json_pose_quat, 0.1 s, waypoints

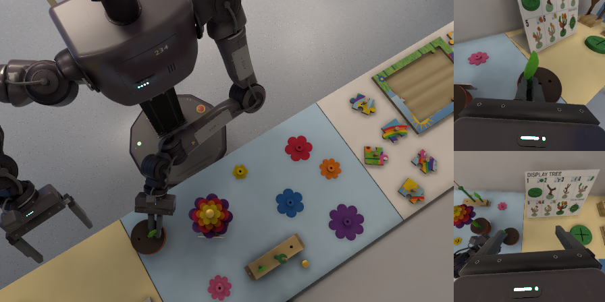R 395 -371 365, 68 1 -73, 10 -99 8, 110. L 452 -234 95, 68 -51 -53, -60 -80 0, 9. Base. Camera 594 -73 1127, -23 15 -96, 53 85 0
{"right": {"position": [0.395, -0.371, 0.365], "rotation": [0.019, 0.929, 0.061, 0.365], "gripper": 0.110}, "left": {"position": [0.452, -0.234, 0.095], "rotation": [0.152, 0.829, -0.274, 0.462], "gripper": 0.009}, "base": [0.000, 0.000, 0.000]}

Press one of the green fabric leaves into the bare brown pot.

{"right": {"position": [0.395, -0.372, 0.365]}, "left": {"position": [0.452, -0.234, 0.096], "rotation": [0.153, 0.829, -0.273, 0.463], "gripper": 0.023}, "base": [0.000, 0.001, 0.000]}
